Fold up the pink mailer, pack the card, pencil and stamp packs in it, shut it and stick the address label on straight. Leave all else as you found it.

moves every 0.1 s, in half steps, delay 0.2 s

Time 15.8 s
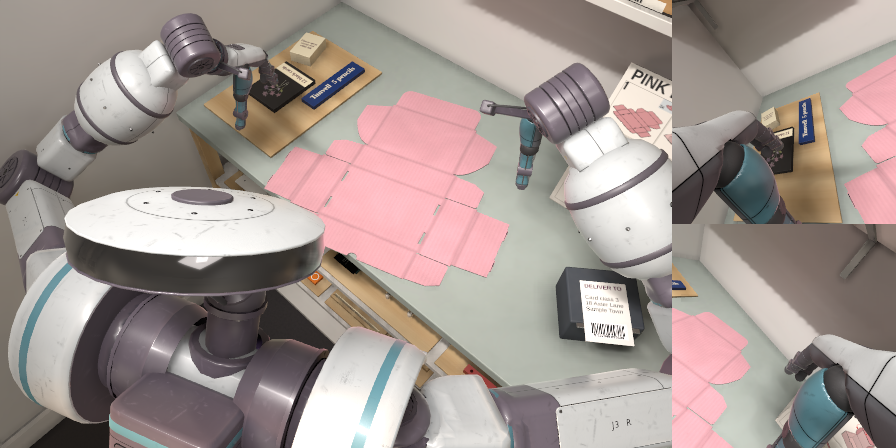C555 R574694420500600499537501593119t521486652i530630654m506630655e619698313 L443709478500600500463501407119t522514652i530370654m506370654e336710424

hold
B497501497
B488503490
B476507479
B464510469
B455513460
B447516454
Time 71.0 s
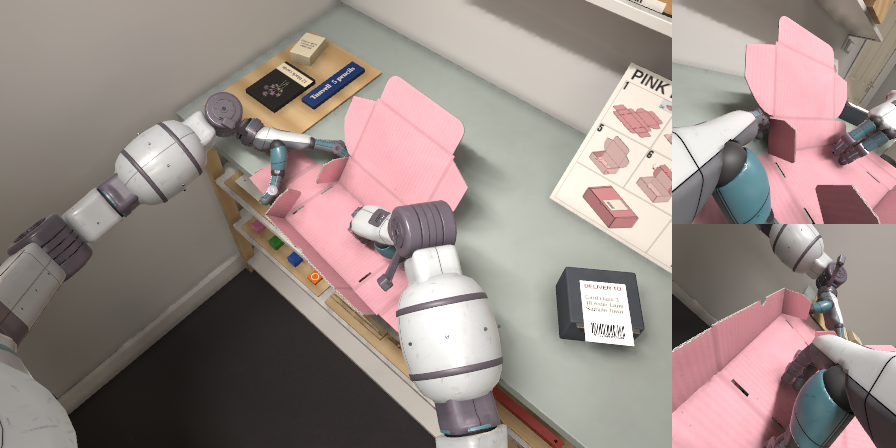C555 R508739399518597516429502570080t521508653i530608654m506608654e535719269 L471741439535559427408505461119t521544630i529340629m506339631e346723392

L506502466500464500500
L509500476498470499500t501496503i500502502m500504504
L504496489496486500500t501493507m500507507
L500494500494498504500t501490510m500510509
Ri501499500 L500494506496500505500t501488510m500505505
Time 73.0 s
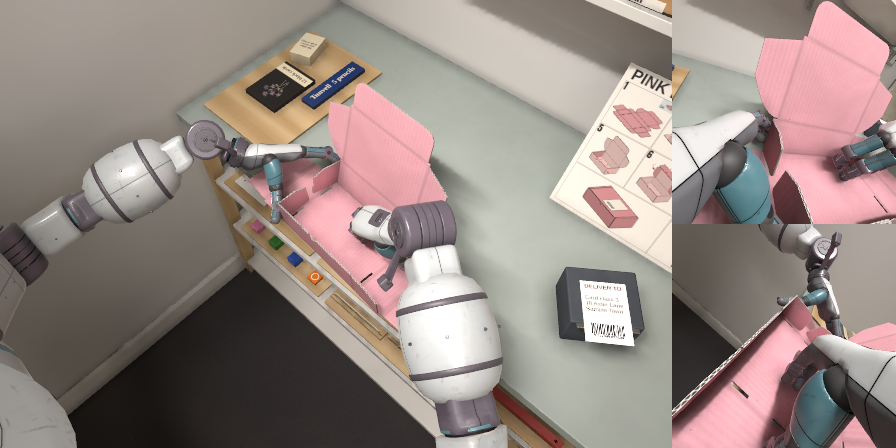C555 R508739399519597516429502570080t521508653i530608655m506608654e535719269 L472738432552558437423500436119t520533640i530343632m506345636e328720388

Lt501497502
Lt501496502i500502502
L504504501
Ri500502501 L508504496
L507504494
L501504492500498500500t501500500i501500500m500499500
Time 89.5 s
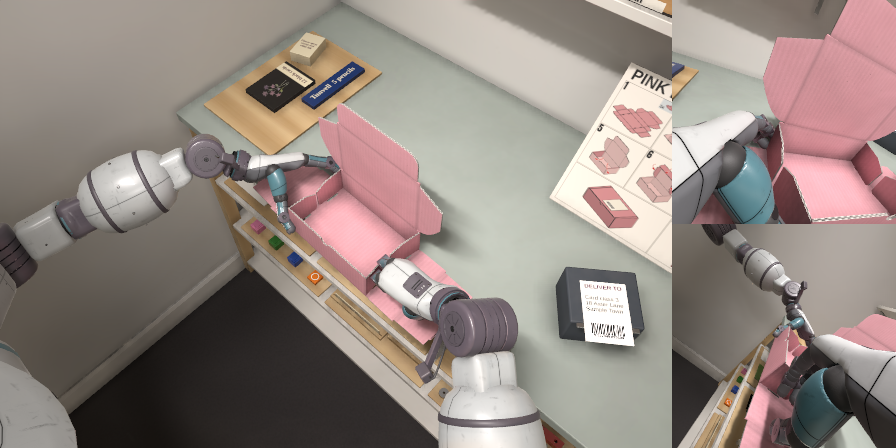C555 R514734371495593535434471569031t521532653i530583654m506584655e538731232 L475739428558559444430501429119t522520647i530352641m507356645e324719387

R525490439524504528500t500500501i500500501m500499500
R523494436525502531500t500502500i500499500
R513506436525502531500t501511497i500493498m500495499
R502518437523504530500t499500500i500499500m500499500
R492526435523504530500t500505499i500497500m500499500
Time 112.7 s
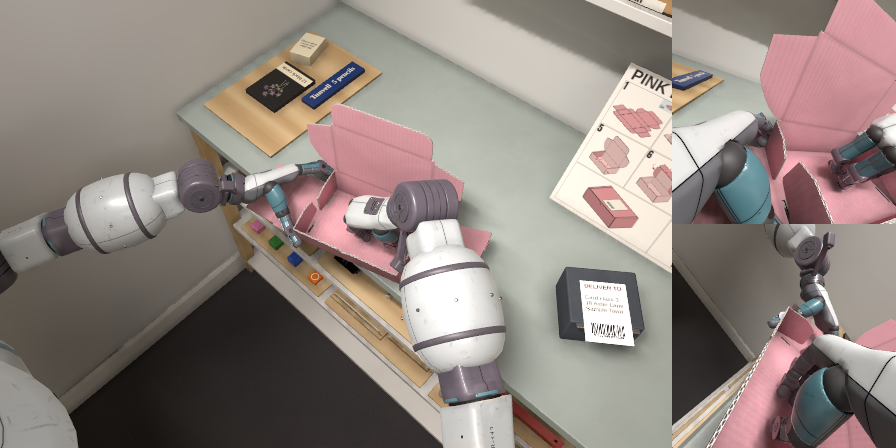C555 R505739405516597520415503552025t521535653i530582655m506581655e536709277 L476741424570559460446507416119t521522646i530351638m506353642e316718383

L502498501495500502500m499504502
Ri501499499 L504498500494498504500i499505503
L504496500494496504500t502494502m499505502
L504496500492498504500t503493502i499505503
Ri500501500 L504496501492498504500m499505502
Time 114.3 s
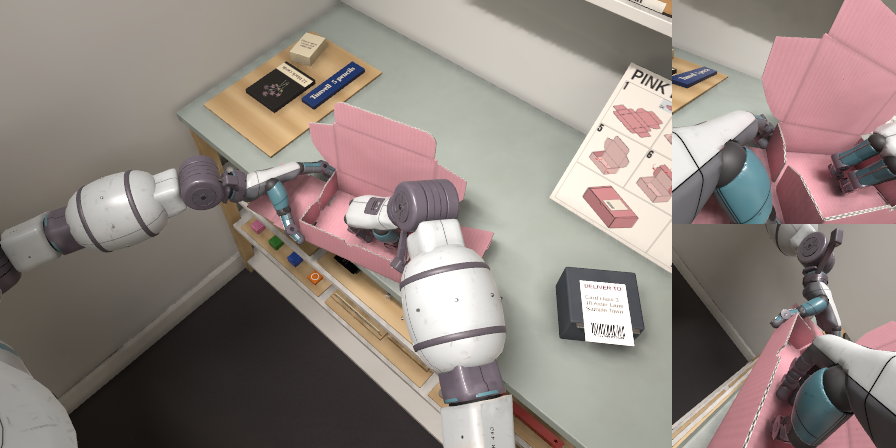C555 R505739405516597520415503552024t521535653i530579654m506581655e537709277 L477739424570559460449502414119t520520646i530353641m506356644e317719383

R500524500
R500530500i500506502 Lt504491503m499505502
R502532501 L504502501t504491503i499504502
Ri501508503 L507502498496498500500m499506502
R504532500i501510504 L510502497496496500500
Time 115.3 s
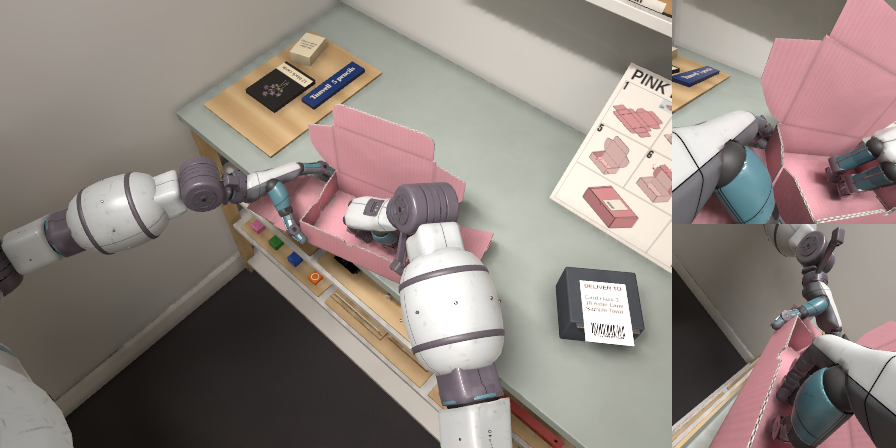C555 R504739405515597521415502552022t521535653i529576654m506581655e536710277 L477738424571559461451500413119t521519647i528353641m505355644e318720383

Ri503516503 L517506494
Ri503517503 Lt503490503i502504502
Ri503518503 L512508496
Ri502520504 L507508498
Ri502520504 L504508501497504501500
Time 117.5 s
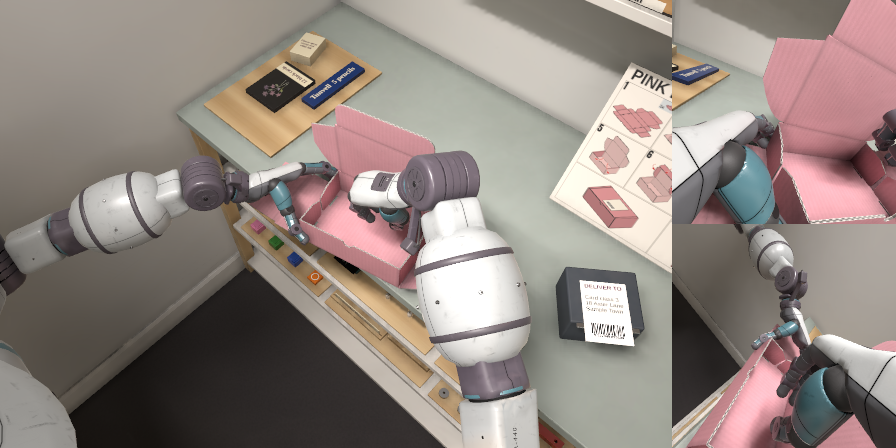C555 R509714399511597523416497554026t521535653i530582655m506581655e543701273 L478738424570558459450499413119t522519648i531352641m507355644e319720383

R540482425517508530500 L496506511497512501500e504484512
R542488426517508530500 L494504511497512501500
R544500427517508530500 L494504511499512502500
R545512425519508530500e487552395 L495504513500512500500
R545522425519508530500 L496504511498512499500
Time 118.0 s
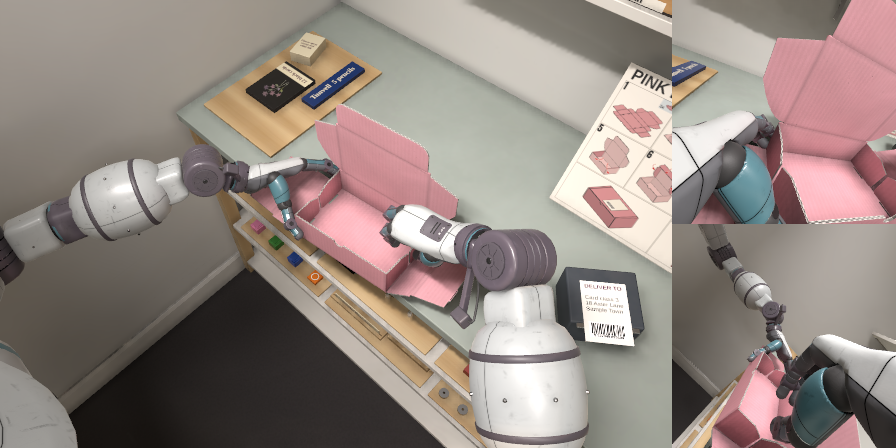C555 R519707379488591539425466557025t521535653i530580655m506581655e547715245 L476738425565558451441499419119t521518648i531352641m507355644e319716387

R546530427517508530500 L494504511497512501500
R543534430517508530500 L494504511497512501500
R536542437517508530500 L496504511497510501500
R526552446517508528500 L497504508499506502500
R515566459517508528500 L499504504500504500500t500489503
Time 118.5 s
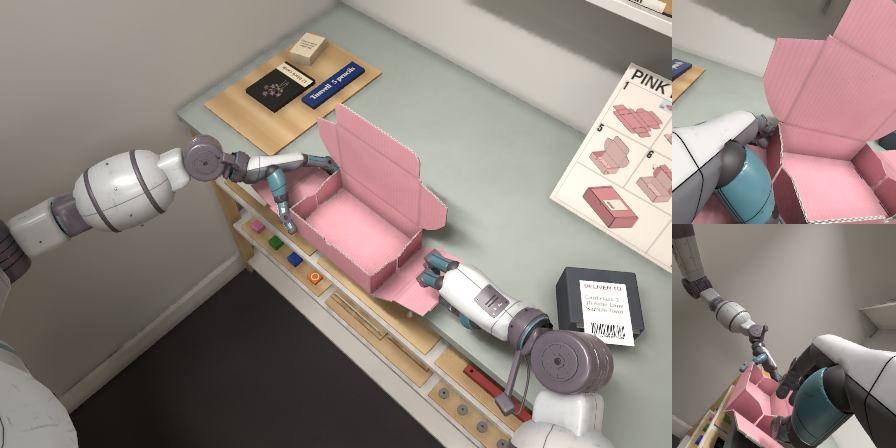C555 R530712359468577555443438554025t521535653i530580655m506581655e540729219 L475738428559558444432499426119t521518648i531352641m506355644e322717388

R500578472517508528500e426570462
R491576484514506524500e430562476
R493560491510504519500e445546488 L499502502
R495538496507502511500
hold
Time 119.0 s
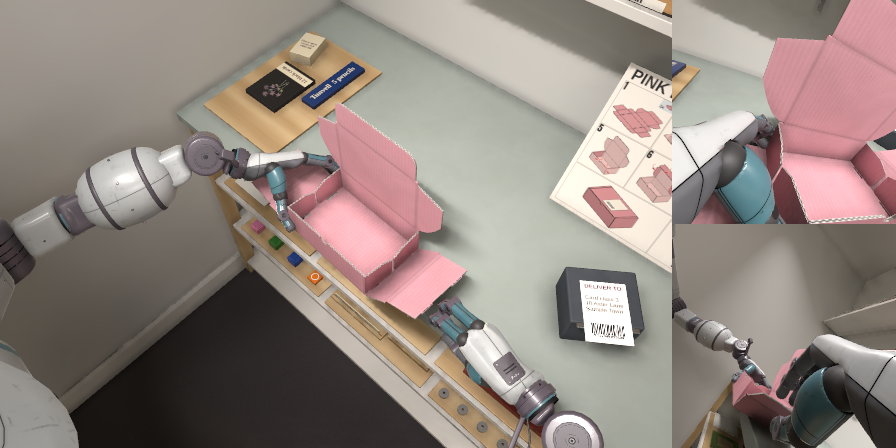C555 R532727350456558569465419546025t521535653i530580655m506581655e523747206 L474738428558558443430499429119t522518648i531352641m506355644e323717388

hold
hold
R480530508498504499500 L499504502
R462556516496506499500 L499506502
R459548523498506499500
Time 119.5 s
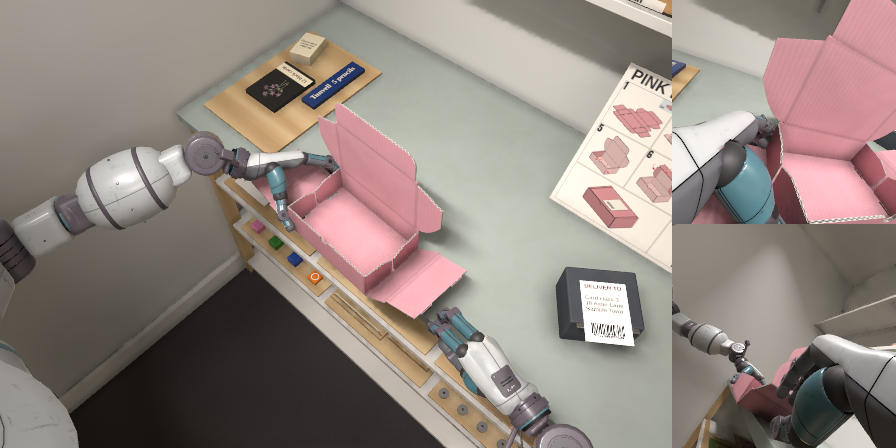C555 R531732349454554571469416544025t521535653i530580655m506581655e518750206 L474738428557558443430499429119t521518648i531352641m506355644e323717388

R469518525498506499500 L499508502
R478484520499502497500
R488460515500498496500e526482505
R494452515498496495500e534476512
R497452520e529480519
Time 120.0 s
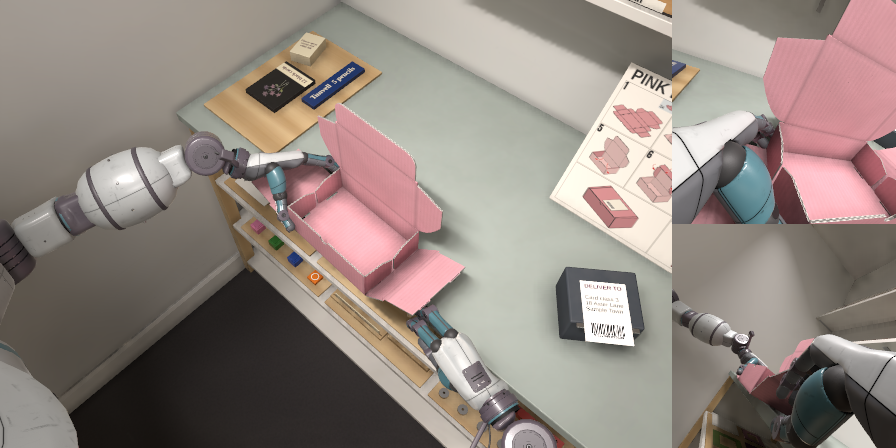C555 R523738354457555572470417547025t521535653i530580655m506581655e513754206 L474739428557558443430499429119t523518648i531352641m507355644e323718388

R494458528500498496500
R492462533500498496500
R488462538500496496500
R487466542500496496500
R484470543500498496500
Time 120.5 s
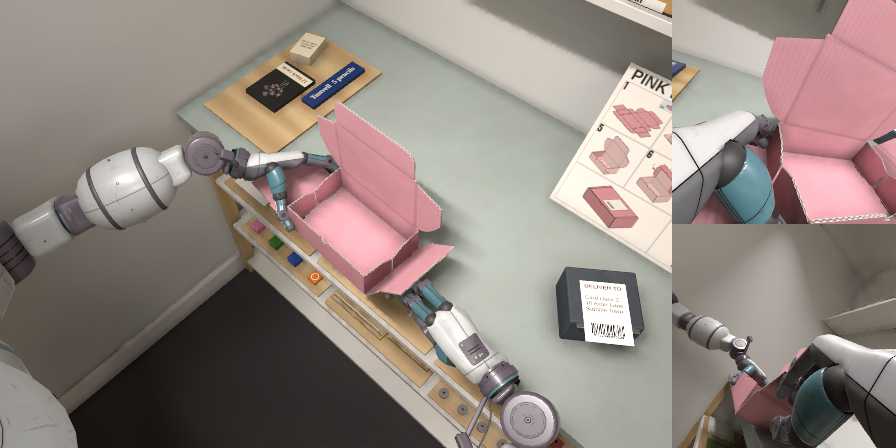C555 R521726360458558570466419547025t521535653i530580655m506581655e521749212 L474739428557558443430499429119t523518648i531352641m507355644e324718388

R482474544500498496500
R481478546500498496500
R482484544500498496500
R490492528
R497498509
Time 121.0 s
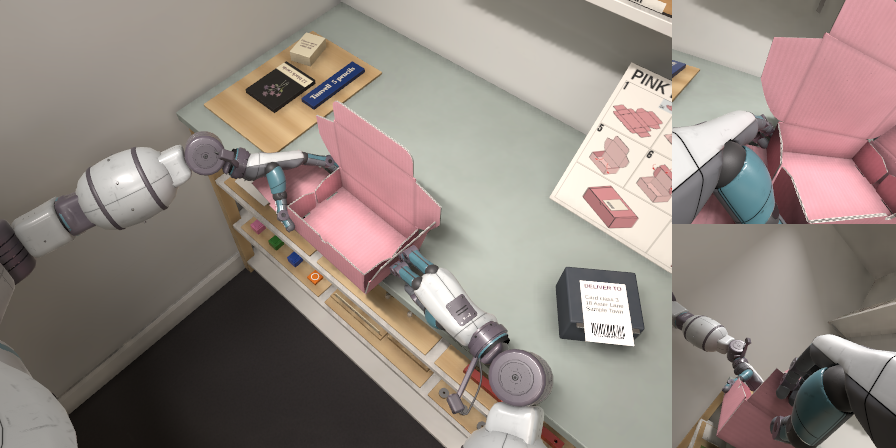C555 R516718372458560568461421546025t521535653i530580655m506581655e525745225 L474739429557558443430499429119t523518648i531352641m507355645e324718388

R500500500500500500500
hold
R499500504t500498500i500502500m500503500
R489500517495498496500t500496500i500504500m500506500e513486511
R480498531493498491500e523476523
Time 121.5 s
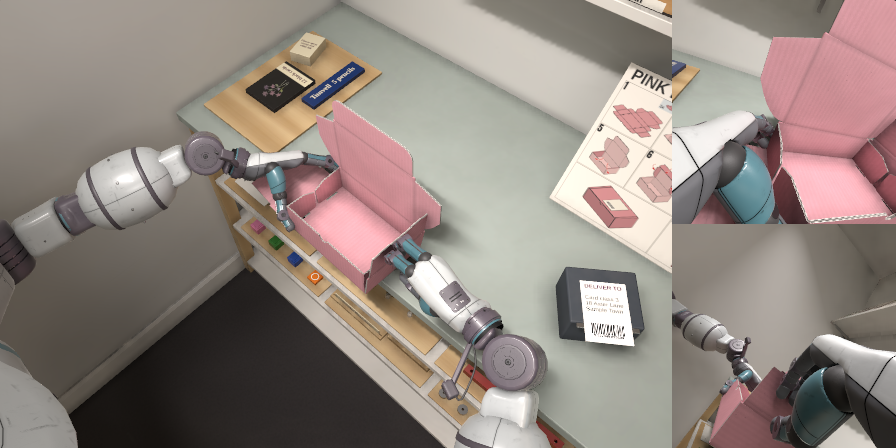C555 R515717375459561568459421546025t521535653i530580655m506580655e526745228 L474739429557558443430499429119t523518648i531352641m507355645e324718388

R478498537488498487500m500505500
R479502535482500485500i500503500m500501500
R484504532479500482500m500499500
R487510529476500478500m500498500
R492516527475500476500i500504500 Lt497489503
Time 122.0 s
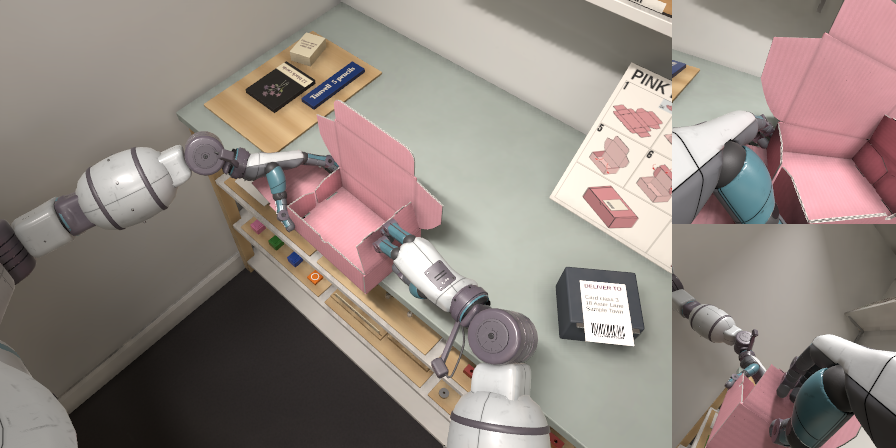C555 R510717382464570561452430552032t521532653i530583654m506587654e532738234 L474739429558558443430499429119t523518648i531351641m507355645e324718388

R497522520476500478500i500504501
R505526515478502479500
R509530510478502479500t501501500m500498500
R507524509478500479500t501504500i500494500m500496500
R501518513478500479500t501503500i500495499m500499500
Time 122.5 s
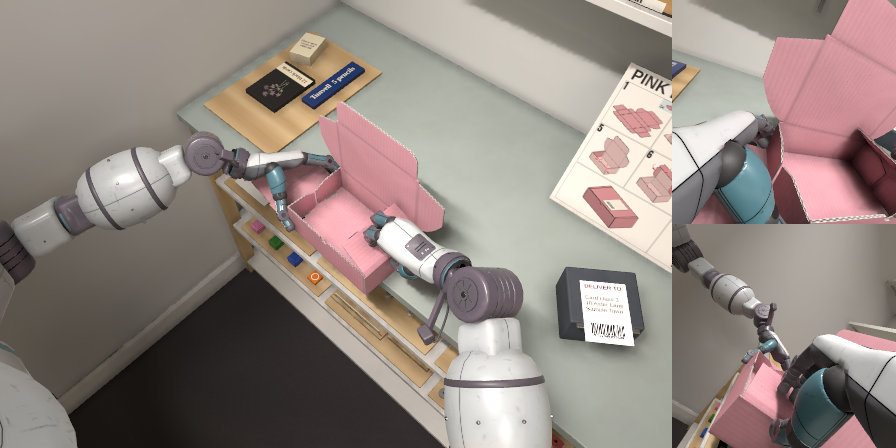C555 R509722387479587544440453565034t521532653i530588655m506585654e540726244 L474739429558559443430499429119t522518647i531351641m507355644e323718388

R498516516477500481500t501514497i500487497m500496499
R498520516475500482500t502525492i499480494m500492497
R500524517474500484500t502520494i499485496m500494498
R503528516475500487500t501512497i500491498m500496499
R503538514479498492500
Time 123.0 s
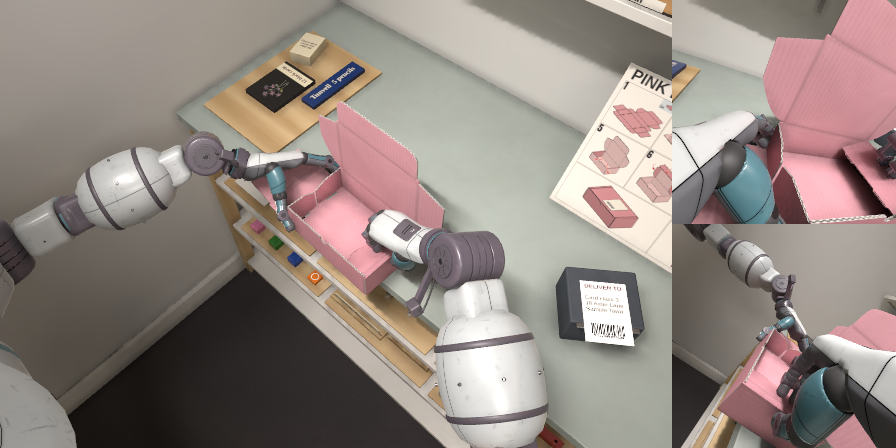C555 R510727389496597525434479572018t522542651i530580654m506580653e544715254 L474739428558559443430499429119t522518647i531351640m507355644e324718388

R507546511484498498500t500511497i500495499m500499500e495490524 L502508501497502501500
R505538508489500500500t501512496
R505520504492500499500t501514495i500492498m500496499
R501514503494500500500t501514496
R503514503494500500500i500491497m500496499
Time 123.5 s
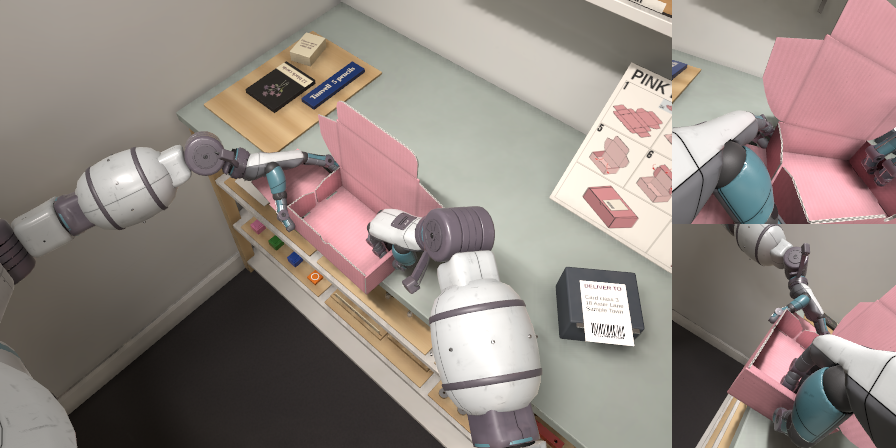C555 R512735391502600508433496574008t523546650i530574652m506576652e544710262 L474739429558558443430499428119t522518647i531351640m507355644e323717388

R503516503t500514496i499491498m500496500
R506518502496500500500t500515495i499490497m500495499
R506518502496500500500t500516494i499489497
Rt500517494i500486496m501493498
Ri500486495
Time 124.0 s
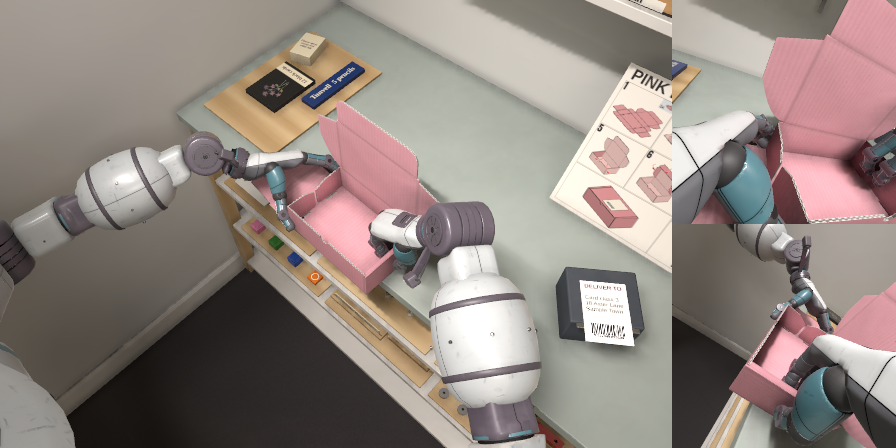C555 R513735390502600503433499574004t523550650i530574653m506575653e543709265 L474738429558558443430499428119t522518648i531351640m506354644e324717388

Rt501518493i500485495m500492498
Rt501519492m500492497
Rt501520492
Rt500514495i499489496m500494498
Rt499508498i499493498m500496499
Rt498503499i499496499m500497499
Rt498500500i500498499m500498499
Rt498498501i500499500m500499500
Rt499496501i500501500
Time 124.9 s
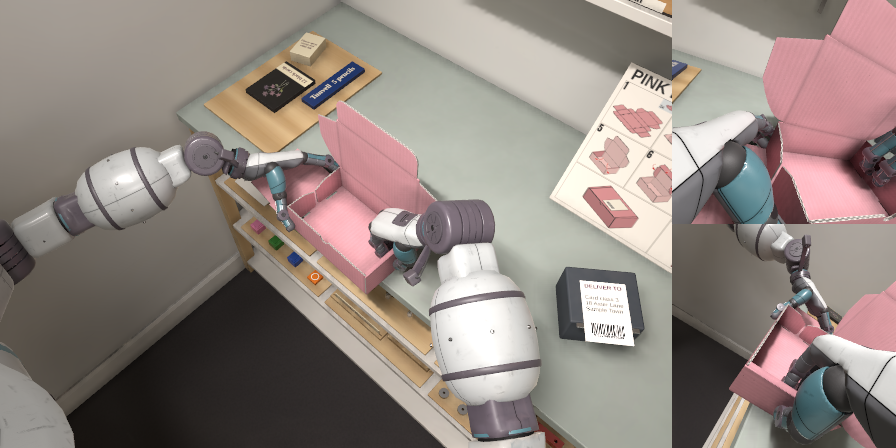C555 R513736390502600502432500574005t523549651i530573653m506574653e543708265 L474738429558558443430499428119t522518648i531351640m506354644e324717388

Rt499498501m500499500
Rt501498500m500500501
Rt501498501i500503501m500502501 Lt497486504i500506503m499509503
Rt501501501 L503506503t497479505i500510504m499511503
R500502500t500501501 L504504508t497478505
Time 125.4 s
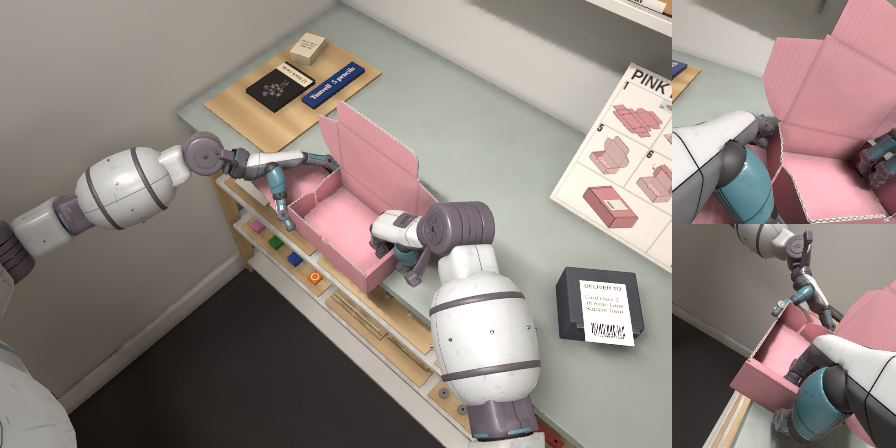C555 R513737391503600502433500574010t521545652i530575654m506576654e543709265 L474739429558558443430499428119t522518647i531351640m506355644e323717388

Rt500503501 L504502512t498477505i499510504m499511503
Rt500503500 L501502513t499483504i499507503m499508502
Rt500504500 L498500510t500495502i500502501m500502501
Rt500504500 L497496509t501501500i500499500m500499500
L495494509t500501499i500499499m500499499
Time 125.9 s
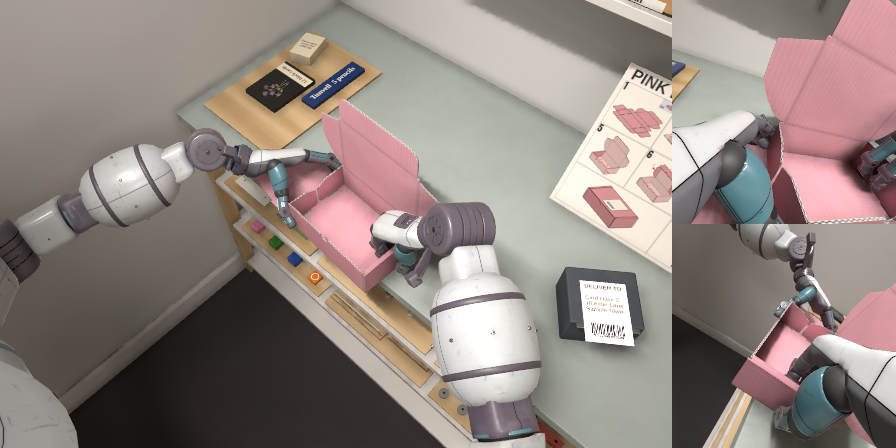C555 R514737390502600502433500574011t522547653i530579655m506578655e543709265 L475738430557558442429499429119t521518647i531352641m507356645e325718388

Rt500500499i500498499 L490492511t503501499i500499499m499499499
Rt501509496i500492498m500495498 L471492528t503502499i500499498m500498498
Rt502520492i500485496m501492497 L450488537501500503500t500508498i499501501m499500501
Rt503527488i500482494m501491496 L436480506506500507500t498507498i498504504m499504504e441448499
Rt503525489 L430470464512500513500t498506498i499508507m499508507
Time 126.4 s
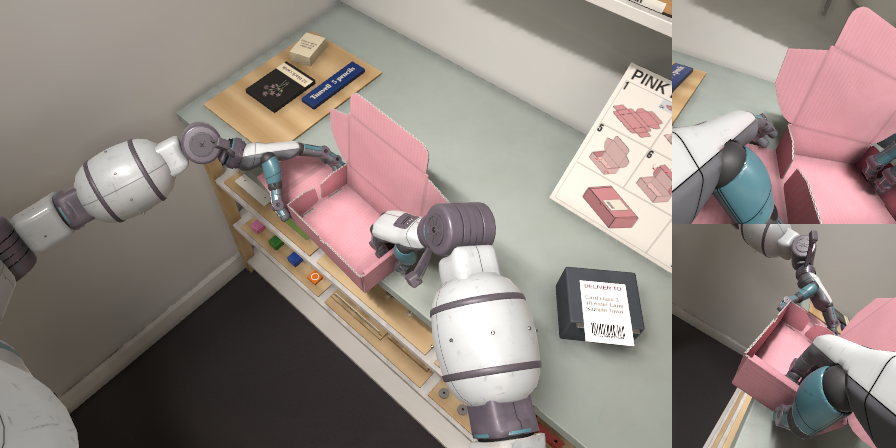C555 R514738390502600502433500574005t522550652i530576654m506576654e543709265 L470737435557559442430498429119t524520646i531350639m507354643e324717388

R502498501500496500500i499484494m500492497 L432464443514500514500i499511508m500511507
R506498502 L440464442514502514500i500512508m500512507
R506500507501494498500 L462464446510502512500t500501499i500512507m500512505
R506502507501494498500 L485458443505502508500i500511506m500511503
R506502507498494499500 L499450434504502506500i500511504m500511501
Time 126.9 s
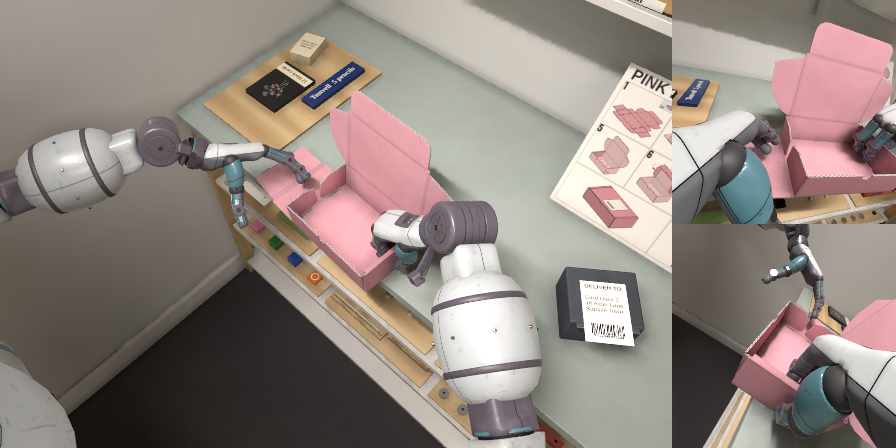C555 R514737391502600502431500572003t522552652i530575654m506575654e543709265 L453729425550571450430499428119t521527644i530362649m506367653e304695387

R507500505 L506442426504500506500i500511503m500505500
R505498504500496500500 L510448427505500504500i500509501m500505500
L518460434504500501500i500506500m500504500
L537480439504498495500t500496502i500502501m500502500
L556498442504498489500t500484506i500509502m500505500
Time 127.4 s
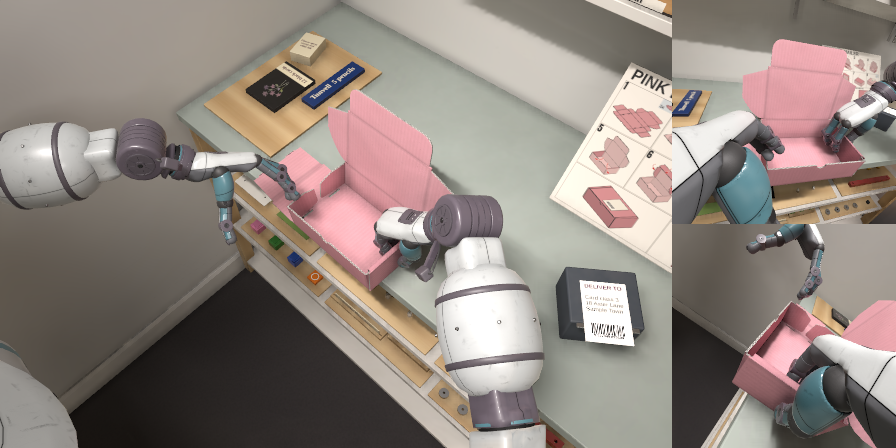C555 R516737392502600502428500569003t522552652i530575654m506575654e543708268 L453716407546576454430499428119t522528643i530379655m506379654e297677388

L570508438503496486500t500498501i500501500m500501500
L577510437504496484500t500499501
L578510433506496483500t500502500
L577510430506494483500t500499501
L575510430506494483500t500500501
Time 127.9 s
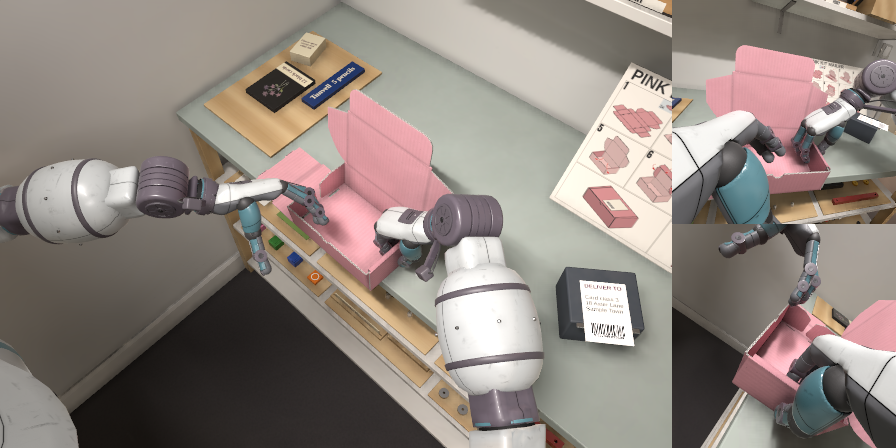C555 R516737392502600502428500569003t522552652i530575654m506575654e542708268 L471715390556572459433510426119t522523646i530382655m506382655e307699388

L571514428506494483500t500501500
L566514437506494485500
L557516450504496489500t500501499e565580462
L540518472e542546477
L523518489e522524487
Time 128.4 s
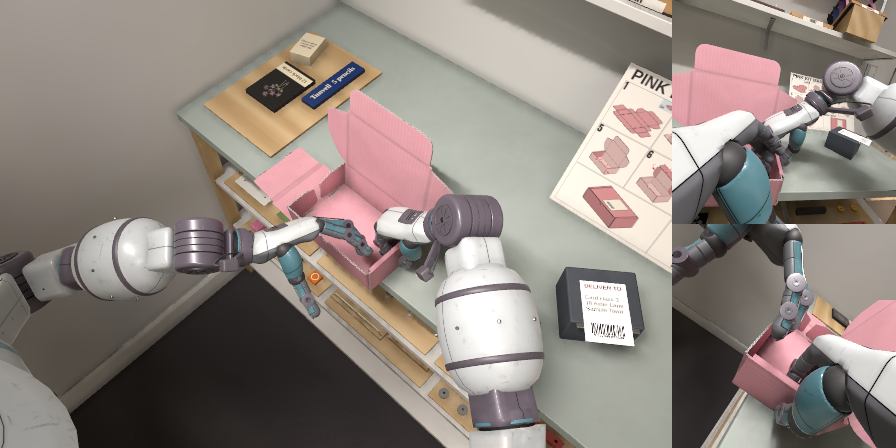C555 R516737392502600502428500569003t522552652i530575654m506575654e542708268 L491718373568565466440523424119t522522647i530381655m506382654e328731379

L510512497e508510495
Lt500501500i500504501m500502500
R500500500 Lt500497500i500512501m500506500
Lt500487504i500519501m500510500
Lt501483505i500517501m500509500
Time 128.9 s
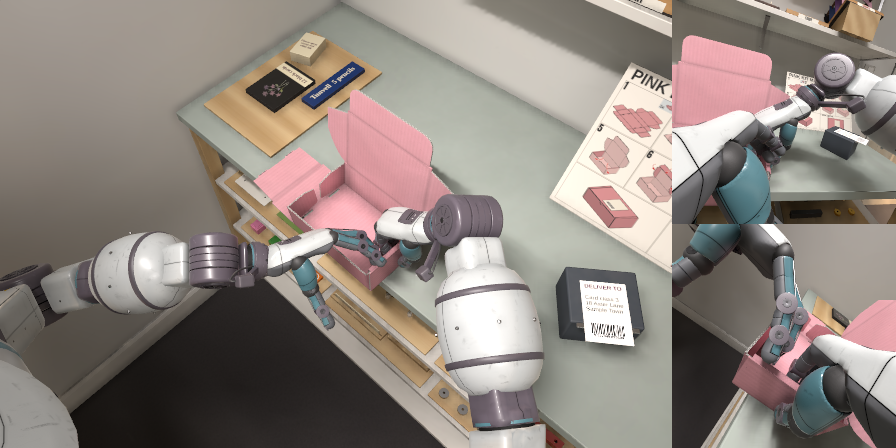C555 R516737392502600502428500569003t522552652i530575654m506575654e542708268 L495721370569564466440524424119t522523647i530383655m506383654e335738376

Lt500512494i500489499m500494500
Lt500515494m500491500
L498498499t499512496
Lt499496503
Lt500492505
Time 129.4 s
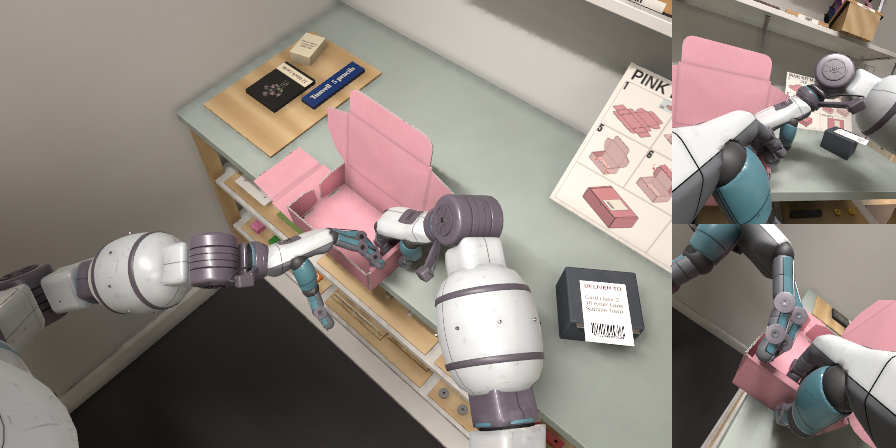C555 R516738392502600502428500569003t522552652i530575654m506575654e542708268 L495721370569564466440524424119t522526645i530384655m506383655e335738376

Lt500492504
Lt500493504
Lt500492504
Lt500491503
Lt500489502
